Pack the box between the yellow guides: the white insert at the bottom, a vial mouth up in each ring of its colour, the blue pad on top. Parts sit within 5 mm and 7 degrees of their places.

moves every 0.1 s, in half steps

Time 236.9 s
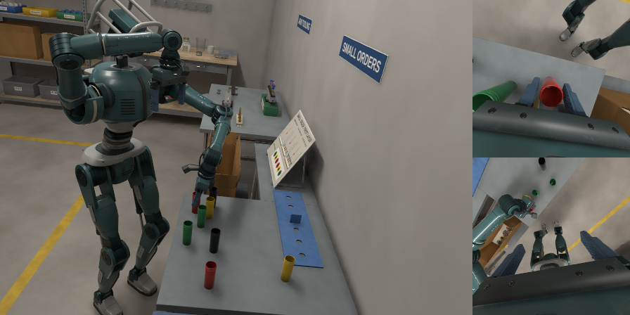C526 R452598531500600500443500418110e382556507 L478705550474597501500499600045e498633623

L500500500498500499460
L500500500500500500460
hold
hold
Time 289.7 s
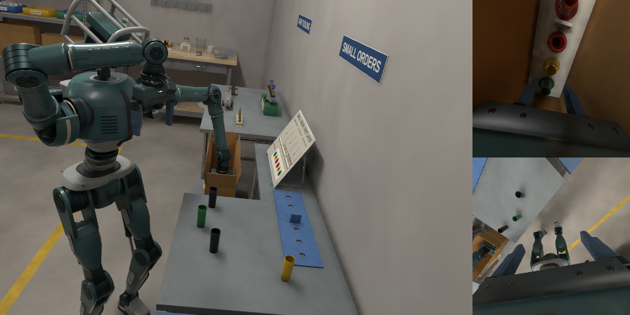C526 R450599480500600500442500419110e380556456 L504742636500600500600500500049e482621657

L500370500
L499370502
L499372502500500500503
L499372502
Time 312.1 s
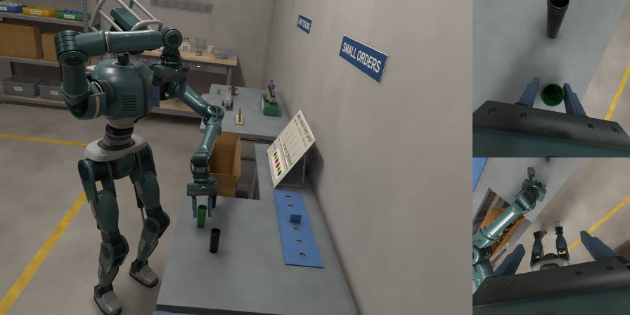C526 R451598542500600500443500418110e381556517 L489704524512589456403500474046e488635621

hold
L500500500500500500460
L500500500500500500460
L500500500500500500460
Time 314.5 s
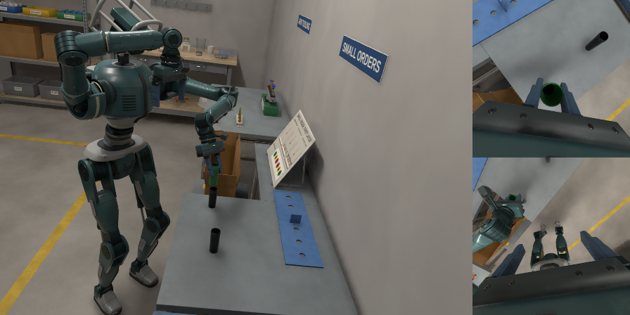C526 R451599542500600501443500418110e381556517 L499673558533588467429500430033e503618646

L536504630500444500500
L534506632501444502500
L532504631501442502500
L528504632500442500500
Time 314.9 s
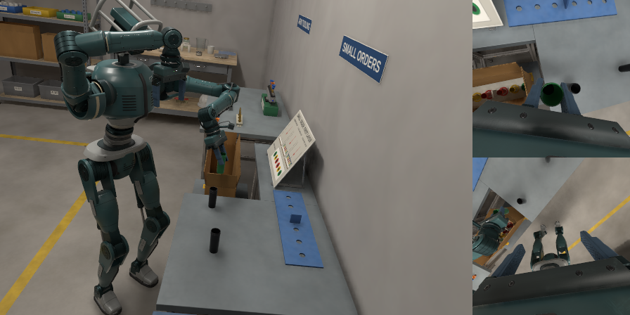C526 R451599542500600501443500418110e381556517 L506673586543589482463499407033e505618665

L523504633500444500500
L518504636502444501500
L516504635502442501500
L512504636502442501500
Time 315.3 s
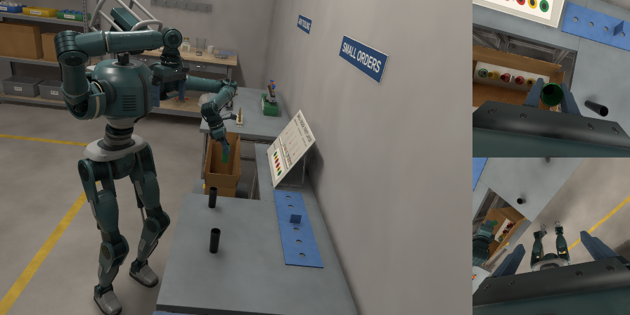C526 R451598542500600501443500418110e381556517 L509673612547588499499499400033e502618685

L508502635502442501500
L506502636502442501500
L504504636499442502500
L500504635499444502500
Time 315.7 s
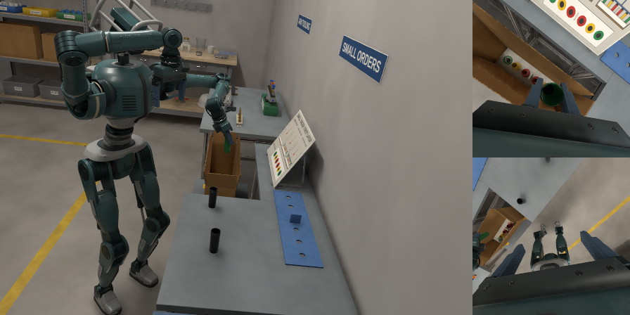C526 R451599542500600501443500418110e381556517 L511673644541589520545499411033e493616705

L496502634502444501500
L494500633502444501500
L493500631500444500500
L491502630500446500500
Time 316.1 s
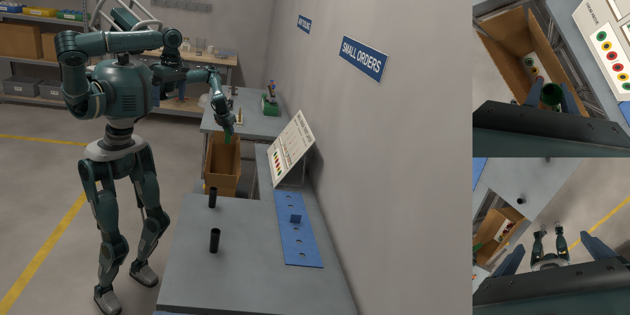C526 R451599542500600501443500418110e381556517 L509674673529589536578500437033e477612723

L491502630500446500500
L489500630500444500500e415488551
L485500629500444500500
L487500623500446500500
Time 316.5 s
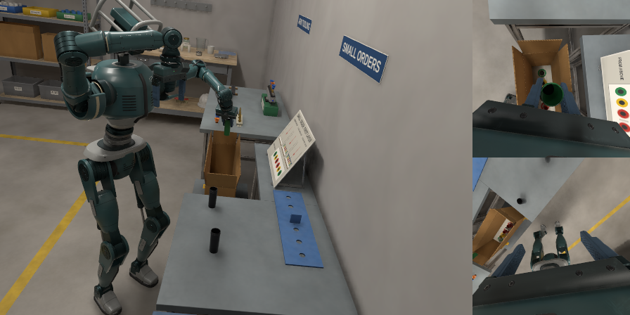C526 R451599542500600501443500418110e381556517 L507674698515589544595499469033e458609734

L487500615499452502500
L490500589500462500500
L492500560502474501500
L496500530502488501500
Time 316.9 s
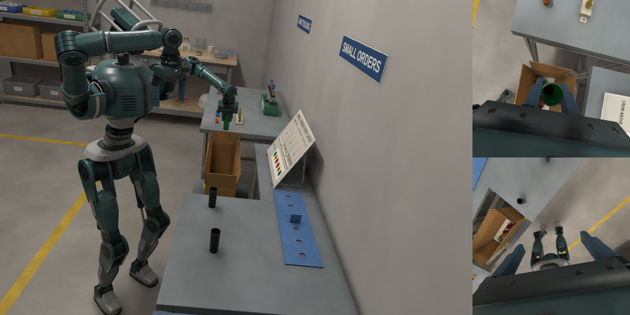C526 R451598542500600500443500418110e381556517 L504674718500589546600500499033e447606738

hold
hold
L501500498500500500500
L501504498
L501526498
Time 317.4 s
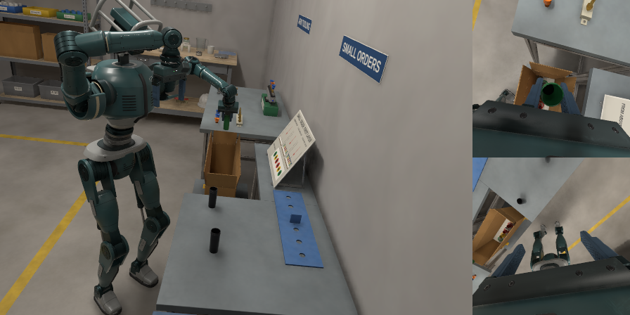C526 R451598542500600500443500418110e381556517 L504674719500589546600500500033e447606738

L501554498
L501586498e532510490
L502610499e545514486
L502620499e555516482
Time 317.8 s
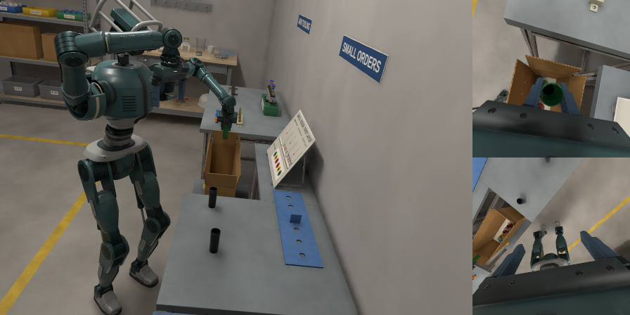C526 R451599542500600500443500418110e381557517 L504688718500588547600500500033e454608736

L501622498
L501622498
L501622498
L502620499
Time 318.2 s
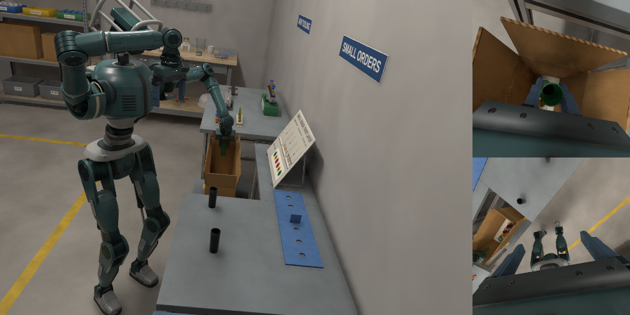C526 R451599542500600500443500418110e381556517 L504718718500588547600500500033e470613728

L502620499
L501622498
L499620496
L501610496
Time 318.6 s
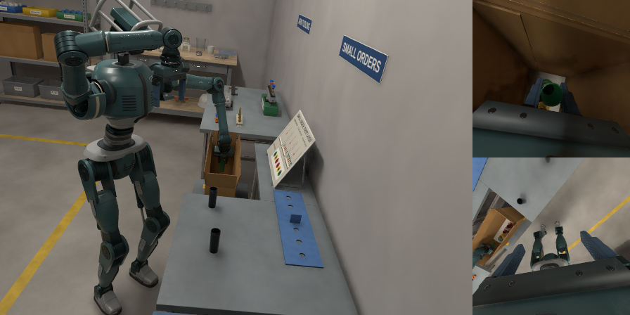C526 R451598542500600500443500418110e381556517 L505745718500588547600500499033e485626713

L501598498
L501578498
L499554498
L500528500
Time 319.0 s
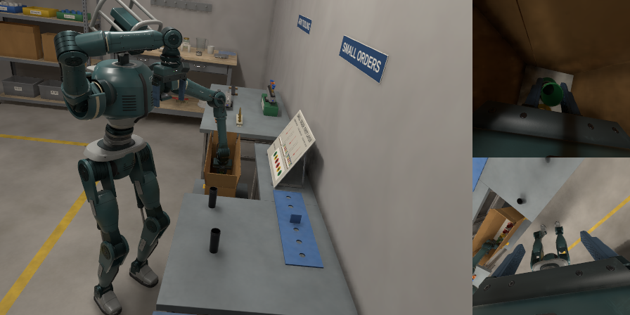C526 R451598542500600500443500418110e381556517 L504762718500589546600500499033e488641702

L500508500
hold
hold
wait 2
L502500501
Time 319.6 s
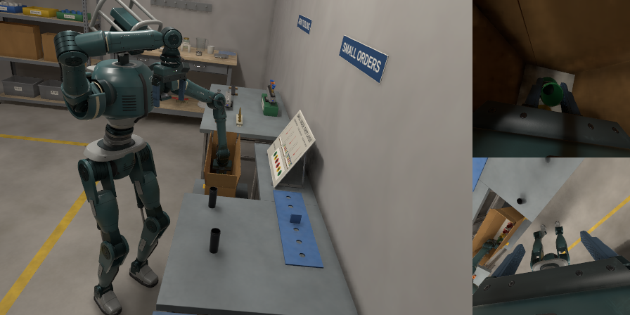C526 R451598542500600500443500418110e381556517 L504763718500589546600500499033e488642702

hold
hold
hold
L498508501500498500500
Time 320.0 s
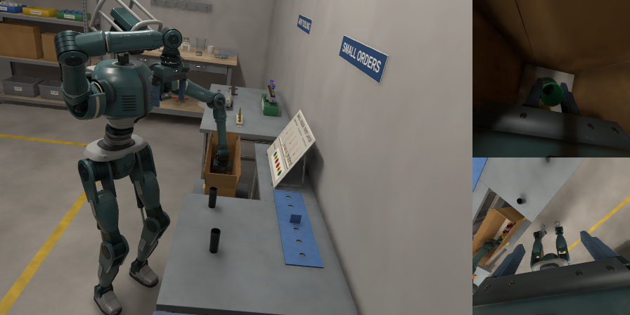C526 R451598542500600500443500418110e381556517 L505763718500589546600500499033e488642702

L494516500
L494518500
L500518500
L500524500
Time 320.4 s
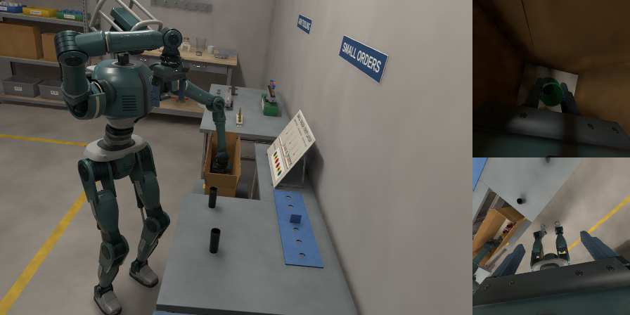C526 R451598542500600500443500418110e381556517 L504768718500589546600500500033e487645699

L500528500
L501530498
L500530500
L500524500
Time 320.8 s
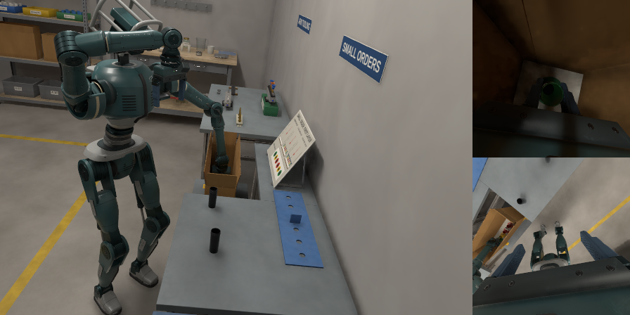C526 R451598542500600500443500418110e381556517 L504774718500589546600500500033e485652695

L500516500
L500508500
hold
hold
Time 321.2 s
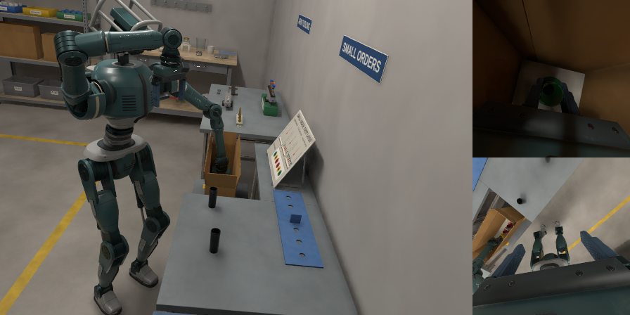C526 R451598542500600500443500418110e381556517 L504775718500589546600500500033e484654694

L500504500498500499513
hold
hold
hold
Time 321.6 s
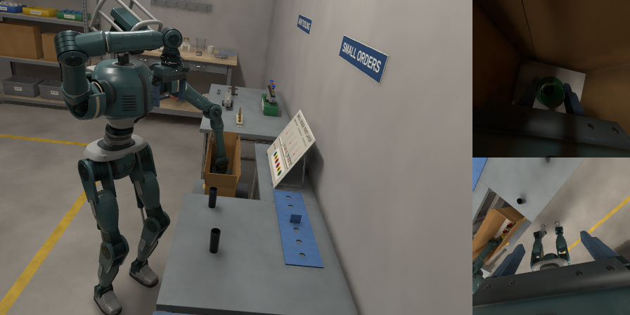C526 R451599542500600500443500418110e381556517 L504776718500589546600500500046e484654694

L500498500
hold
hold
hold
L502476501
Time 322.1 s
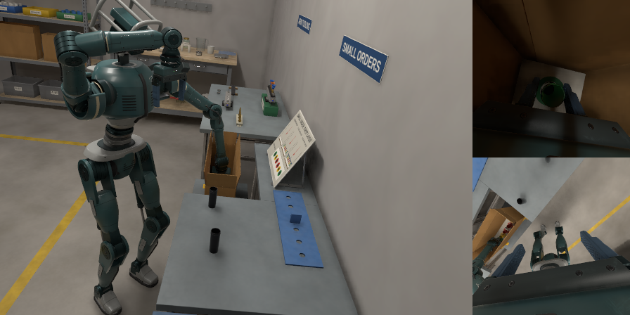C526 R451598542500600500443500418110e381556517 L504776718500589546600500500046e484654694

L502450501502500501503
L499418502
L498394501500500500504e502404575
L499382502
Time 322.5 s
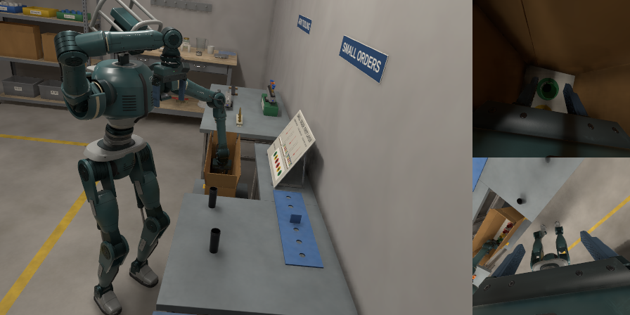C526 R451599542500600500443500418110e381556517 L504759718500589546600500500050e487638705

L500378500
L499376502
L499376502500500500504
L499378502
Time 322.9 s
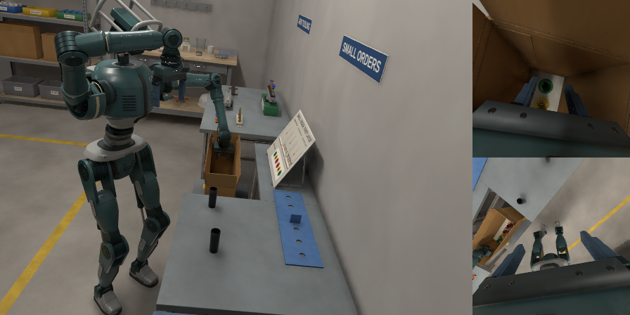C526 R451599542500600500443500418110e381556517 L504732718501589546600499500054e478619722

L499378502
L498376501501500502500
L498376501501500502504
L502376501499498502500e428470536
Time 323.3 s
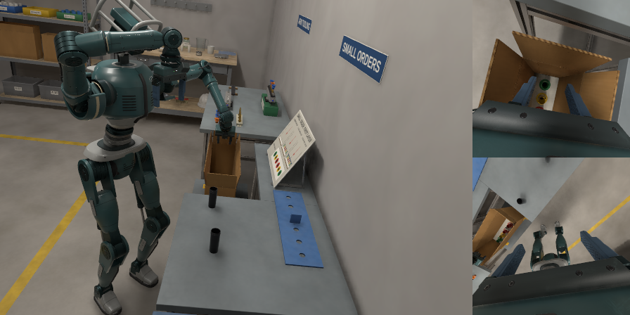C526 R451599542500600500443500418110e381556517 L504706718501589546600499500058e463608732

L509380498496496501503
L530392488487484501500
L556408476479472500505
L583432461468460497500
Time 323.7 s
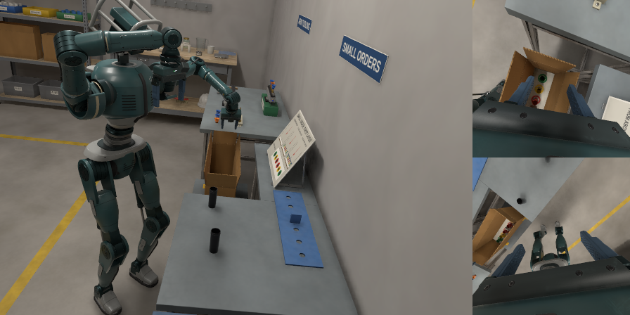C526 R451599542500600500443500418110e381556517 L510682715497593538599499511066e455606735

L601454449460450493504
L608470449460448489500
L605476452464452486500
L583482463473462486500
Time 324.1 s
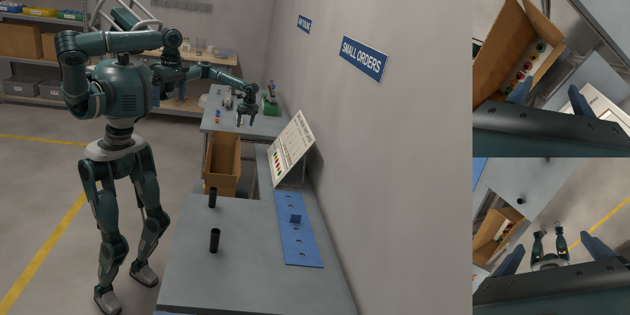C526 R451599542500600500443500418110e381556517 L533675705495600509588500547070e467609730

L557488474482474489500
L528494487491486493500
hold
hold
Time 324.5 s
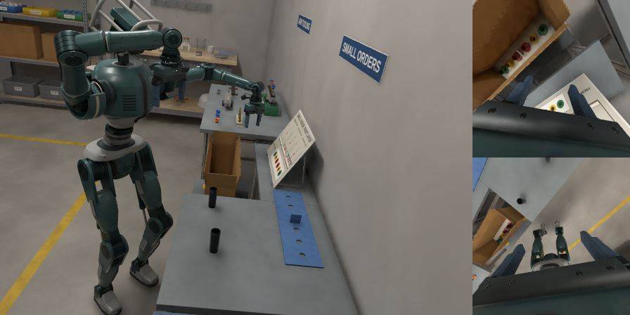C526 R451598542500600500443500418110e381556517 L540673701500600500582500558070e470610728

L499502502
B501499499
B504496490
B510489474
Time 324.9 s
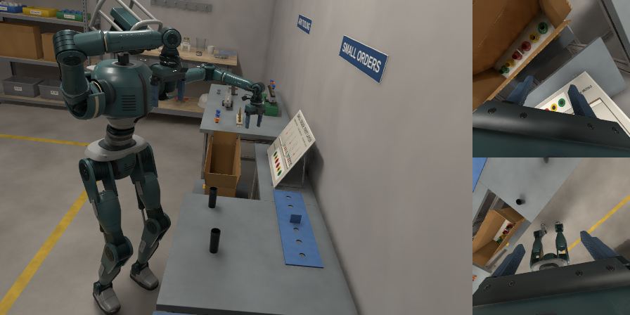C526 R449598540500600500441500419110e380556516 L542674698500600500583500556070e471610726

B517481456
B523475443
B525472437
B525472437
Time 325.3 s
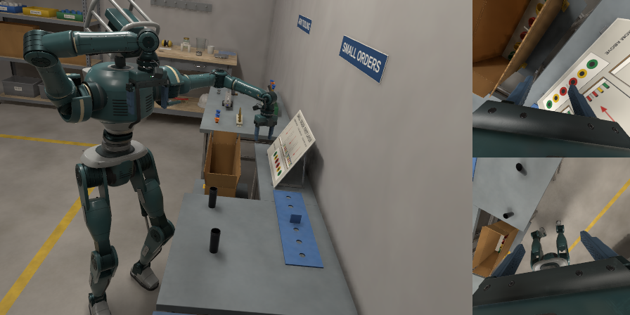C526 R436599515500600501428500430110e365556505 L554674654500600500591500541070e488610698

B523475443
B518481454
B511488471
B505495487
